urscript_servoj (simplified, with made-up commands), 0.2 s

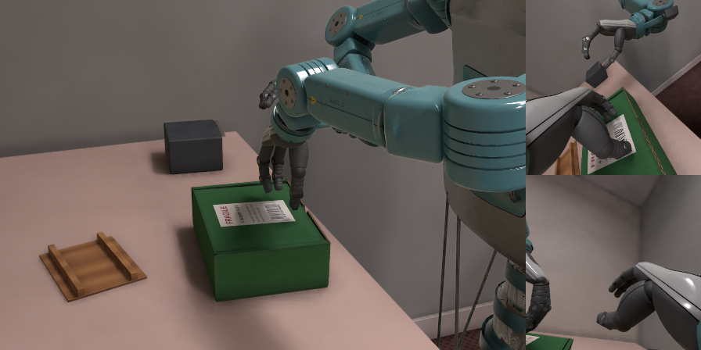R joints 54 67 -105 136 102 86 -40, 429 -213 168, 90 34 -27, 38 -31 87, 43, tips 15 18 124, 21 76 125, 4 76 125. L joints 92 21 -91 97 87 -50 -8, 464 -46 104, 0 0 -100, -14 99 0, 55, tips 15 -12 124, 21 -82 125, 3 -82 125. Torso joints 259. Base. Camera 733 835 525, -24 -89 -39, -97 26 0
right: servoj([0.9430, 1.1710, -1.8393, 2.3749, 1.7745, 1.5053, -0.7050])
right: rq_move(140)
right: set_thumb([0.015, 0.018, 0.124])
right: set_index([0.021, 0.076, 0.125])
right: set_middle([0.004, 0.076, 0.125])
left: servoj([1.6070, 0.3671, -1.5927, 1.6873, 1.5218, -0.8753, -0.1359])
left: rq_move(109)
left: set_thumb([0.015, -0.012, 0.124])
left: set_index([0.021, -0.082, 0.125])
left: set_middle([0.003, -0.082, 0.125])
set_torso([0.259])
set_base([0.000, 0.000, 0.0000])

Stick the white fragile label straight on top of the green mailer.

right: servoj([0.9429, 1.1697, -1.8394, 2.3752, 1.7746, 1.5059, -0.7073])
right: rq_move(95)
right: set_thumb([0.015, 0.009, 0.124])
right: set_index([0.021, 0.084, 0.125])
right: set_middle([0.004, 0.084, 0.125])
left: servoj([1.6521, 0.4378, -1.5668, 1.7557, 1.5263, -0.9142, -0.0614])
left: rq_move(69)
left: set_thumb([0.016, -0.004, 0.125])
left: set_index([0.021, -0.090, 0.125])
left: set_middle([0.004, -0.090, 0.126])
